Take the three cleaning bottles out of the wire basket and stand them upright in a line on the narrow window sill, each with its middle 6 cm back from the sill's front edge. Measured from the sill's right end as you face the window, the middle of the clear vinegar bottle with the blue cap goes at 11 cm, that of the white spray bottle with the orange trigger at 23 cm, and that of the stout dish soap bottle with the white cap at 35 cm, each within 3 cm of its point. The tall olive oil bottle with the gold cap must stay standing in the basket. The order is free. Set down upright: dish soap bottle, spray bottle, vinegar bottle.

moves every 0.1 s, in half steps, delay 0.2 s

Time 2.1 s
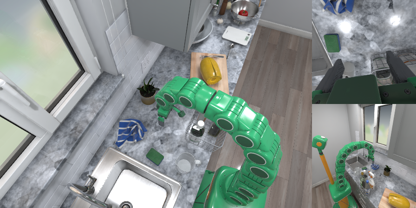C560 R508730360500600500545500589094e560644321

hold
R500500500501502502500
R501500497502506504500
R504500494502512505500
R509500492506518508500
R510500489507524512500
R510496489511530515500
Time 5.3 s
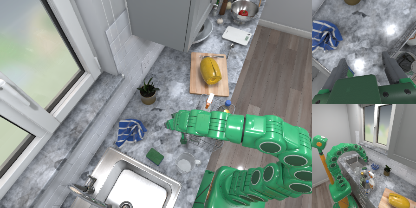C560 R518730352485590542594500534072e585642301

R527502488519532505500
R527502488519532505500
R527500488521532502500
R529500487520530500500
R533502485519530498500e465528430
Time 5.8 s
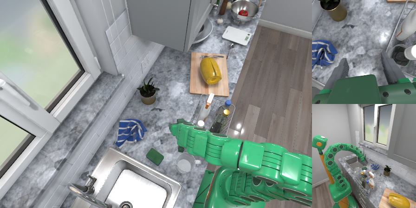C560 R525731350497580560600500505072e577645276

R534504487521532497500e464530437
R534504487521532497500e460532448
R534504487520532496500e457534451
R536506487519532494500e451538454
R535508489520532491500e446544456
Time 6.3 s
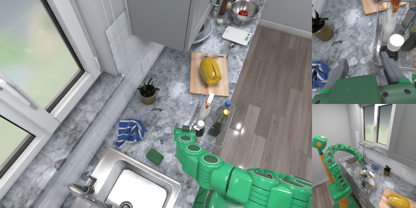C560 R535732346517567572597501476072e568653260

R538510492520532491500
R539512494517532490500
R537512495517528490500
R533512496515524489500
R527508497509520492500
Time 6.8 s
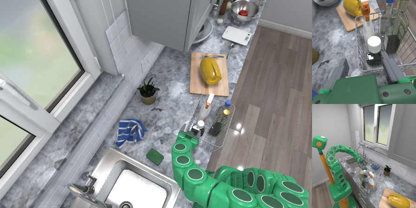C560 R545734344543551575587501450072e554666250

R517506499507514495500
R511504500505510496500
hold
hold
hold
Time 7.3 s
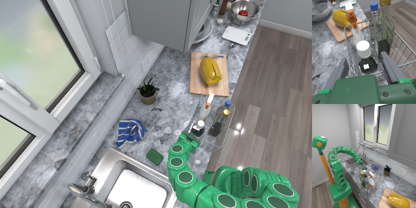C560 R549736344554544572580500440072e548671249

R509506511
R519512522
R529520535
R534526546500500500488
R537528549e493514534
R535524544
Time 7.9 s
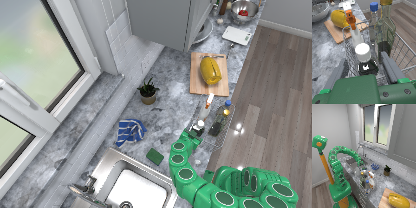C560 R554739350554544572580500440072e546674253

R523518532
R515510520
hold
R503500503
R500500500500500500460
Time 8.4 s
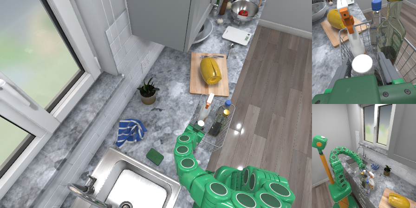C560 R560744359554544572580500440060e544676258

R502500499500500500460
R502500499500500500460
R500500500500500500490
R500500500500500500490
R503500501500500500490
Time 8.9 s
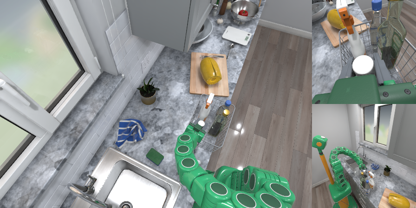C560 R560744359554544572580500440041e544676258

hold
R500500500
hold
hold
hold
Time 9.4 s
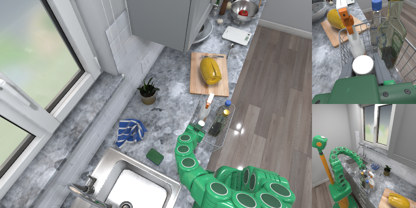C560 R560744359554544572580500440041e544676258

Re504492505
Re508484514
Re509478520
Re510478522
Re510478524
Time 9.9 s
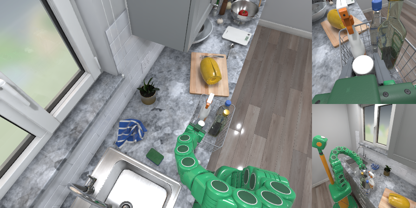C560 R561744359554544572580500440041e546673261

Re511478526
R500498500e511478526
R502492499e514480518
R503480501
R501460502
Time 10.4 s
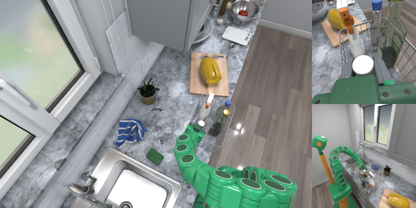C560 R561744358554544572580500440041e548668267

R501438502500498500500
R501416502500494500500
R502400504502492499500e570448491
R498390505503488501500e573446492
R494392507502488499500e568452492
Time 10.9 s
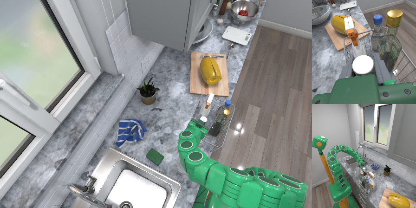C560 R561726359551545574582500443041e561657266

R485390506502484499500e562456492
R469394505502482499500e550462495
R455400502502482499500e536466497
R441408500504480498500e520470500
R426420500503478501500
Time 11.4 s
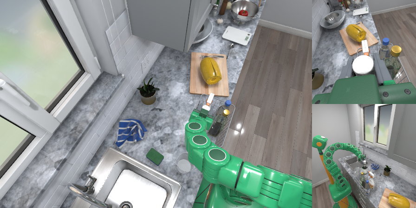C560 R555698360540545580590499456041e577644266

R417426500503476501500
R408434499503476501500
R402440500502474499500
R398446501502472499500
R399450503503470501500
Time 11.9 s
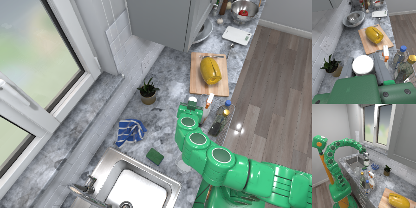C560 R532679360522545587597500475041e575638267

R396452502503470501500e478488520
R392454502503470501500
R389458501501468502500
R390462503501466502500
R389462501503464501500
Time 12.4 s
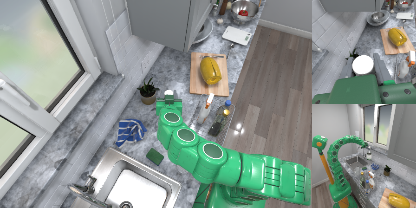C560 R504666360499545589600500501041e567635273

R385468498503464501500
R385472496503464501500
R386472494503464501500
R384476494503462501500
R383478492501462502500
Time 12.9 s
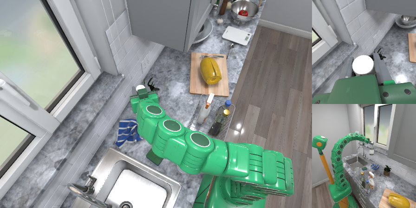C560 R474658360473545585595499531041e557635280

R384484490501462502500
R382486486501460502500
R380490485503460501500
R384494485501462502500
R383496482502460504500
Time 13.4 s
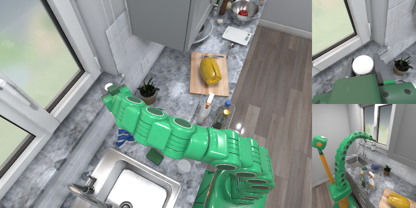C560 R444654358446545571580500561041e543638291

R385502481502460504500
R391506480502462504500
R397510480501464502500
R404512477503466501500
R407520478503468501500
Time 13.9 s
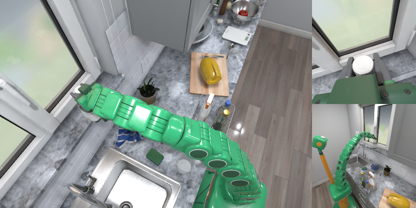C560 R412655353424545546551500586041e525647301

R421522480502474504500
R435522483502478504500
R457516486501484502500
R472512491501488502500
R486506493
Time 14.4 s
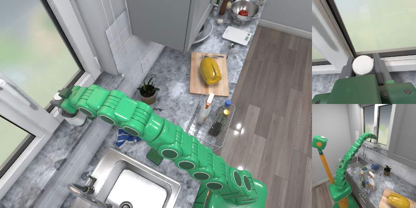C560 R395660348416544531534500594041e507662304

hold
hold
hold
R500500500
R500504500
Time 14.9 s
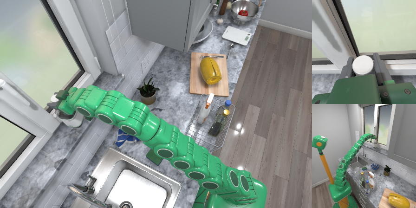C560 R394661348415544528531500595041e506663305

R502506499
R502506499
R502504499
R502506499
R502508499
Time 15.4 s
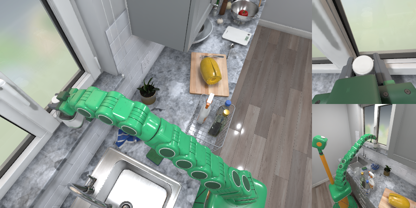C560 R393663348415544528532500595041e508662305

R502508499
R502506499
R503504501
R501508502
R500498500
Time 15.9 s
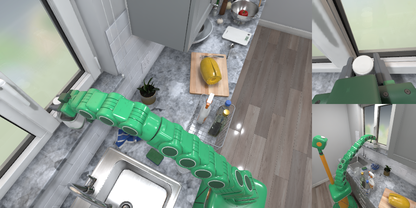C560 R394665347415543528531500595041e510661306

hold
hold
hold
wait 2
R500500500500500500526
hold
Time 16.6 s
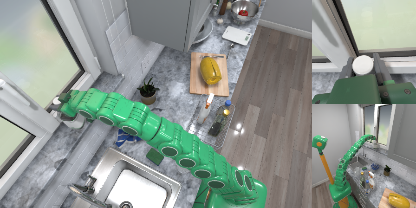C560 R394665347415544528531500595043e510661305

hold
hold
hold
R508498499
R520498496
R538500492
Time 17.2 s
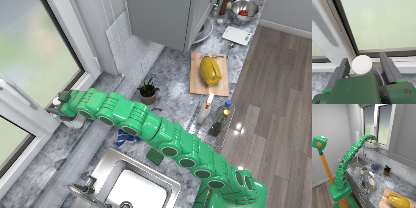C560 R394665347415544528531500595067e510661306

R552502490
R561498490
R572502495
R581500499
R589498504
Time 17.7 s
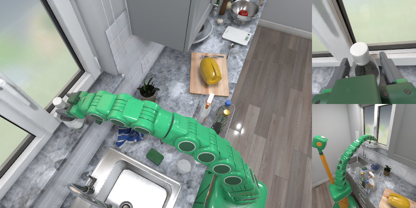C560 R406665345414543529532499595067e529650308

R596502510e602474527
R605504515497498499500e609478533
R607510519
R607510525
R609510529
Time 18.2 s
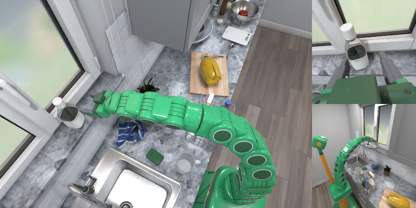C560 R431666347414542529531500595067e557642314

R605520530499500498500
R607518534500500500500
R605524535
R605526535
R603528535498500501500
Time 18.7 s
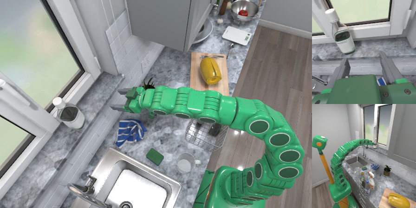C560 R460670355413541529532500595067e586642319

R605530535
R603532535500500500500
R605532535500500500500
R603532535
R603532535500500500500
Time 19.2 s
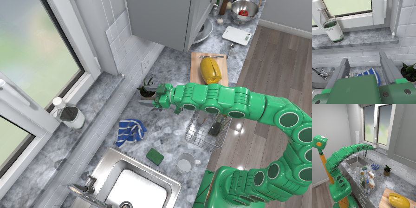C560 R487678363413539529531500595067e613650324

R605532535
R606532537498502501500e598572514
R600532533
R588528527
R579522524499500498500e560546491
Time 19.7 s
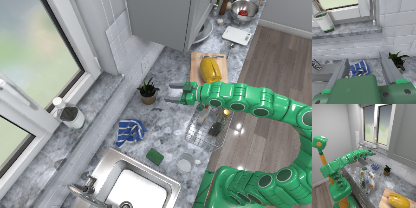C560 R514686371412537530532500595067e639667328

R575522522e550522476
R575520522499502498500e546508465
R576520523e542504462
R578520523e540502463
R581520519e538502462
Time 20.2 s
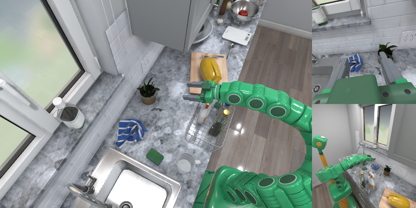C560 R537693377412536531533500594067e653674321

R582522517e538502462
R582528517499502498500e534504463
R586530517e534506463
R589532513e533506466
R592536510499500498500e533506466
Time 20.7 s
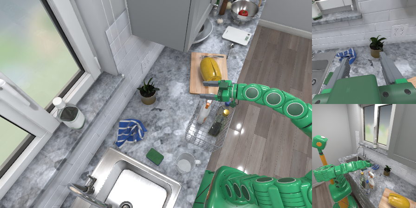C560 R556698382412536532534500594067e663677311

R593540507e533508466
R594546505499502498500e532510468
R591552499e529508467
R587554494e524502470
R586558491499500498500e521498473
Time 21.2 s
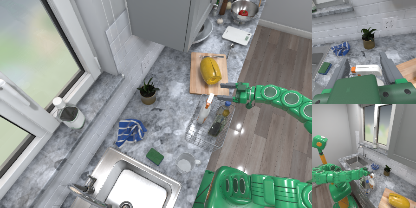C560 R581708384412535533535500594067e673681301

R579564485497500499500e520496476
R573564483e515494480
R562558482499500498500e512490488
R549550483499500498500e508490492
R531536486e505494496
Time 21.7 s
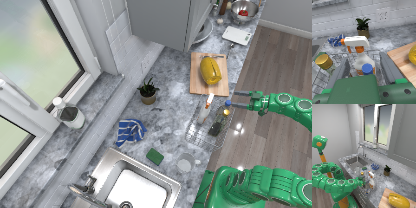C560 R602724381412534535537500593067e678682295

R517524490e506500499
R508514494e503500501
Re501498502
hold
R498500501
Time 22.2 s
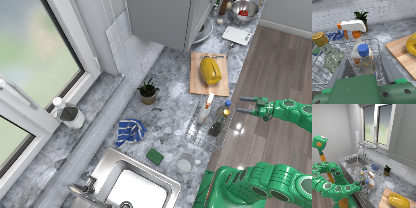C560 R609730378413534535537500593067e680682294

R496500502
R487504506
R472510510
R453518518
R440522522500500500487e487512541
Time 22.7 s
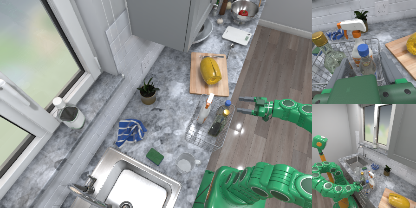C560 R607731379413535534537500593067e679682296

R438522523e479502546
R444520522500502500500e478498545
R459516516e486502532
R476508510
R486502504
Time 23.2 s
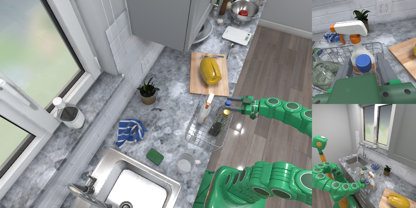C560 R592737385413534534537500593054e675684307

hold
hold
R502498499500500500460
R500500500500500500460
R500500500500500500460
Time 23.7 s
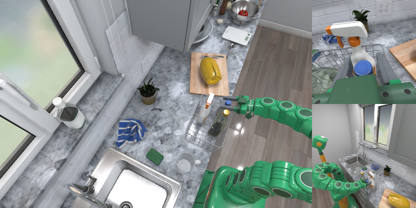C560 R589738386413534535537500593053e675684308

R500500500500500500490
R500500500500500500490
R500500500500500500490
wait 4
R501490502
R501476502
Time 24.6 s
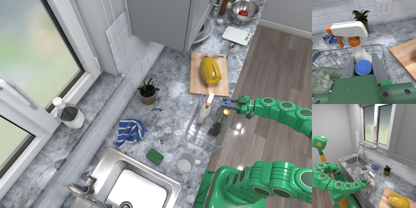C560 R590738386413534535537500593034e675684308

R500452500
R500430500
R504406500
R509390505e470434472
R506384504e468434472
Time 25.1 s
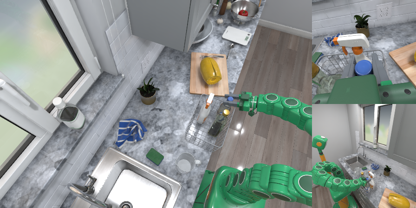C560 R590724386413535534537501593034e670674304

R507388506502502504500e472442475
R503388501e472446477
R500384504e469444479
R492388501501502502500
R486388504
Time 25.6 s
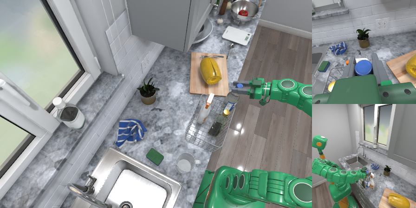C560 R591693386413535535537500593034e661656297

R472392501
R461392500e456452493
R447400499503502501500e448454492
R438406499e445458494
R427416497502502504500e442462497
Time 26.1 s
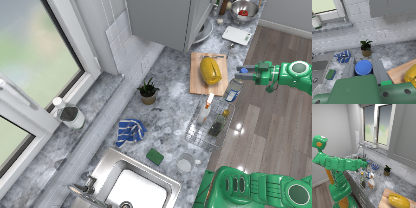C560 R581662387414536537539500592034e649642295

R418424497
R409430496
R405438498501502502500
R403446497
R401452498501502502500e426478502
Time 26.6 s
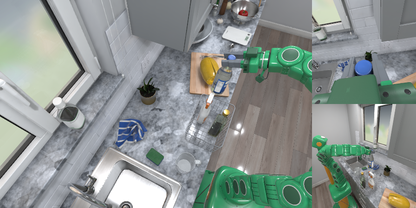C560 R560646386414535537540500592034e631633296

R402456500503502501500e423482503
R397458499503502501500
R397462499501502502500
R395466500499504503500
R394468503
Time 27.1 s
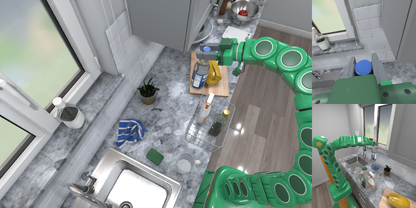C560 R530634386415535539542500591034e611628297

R393470501501504502500
R395474500
R395476500501504502500e416506513
R394478503
R393486506501504502500
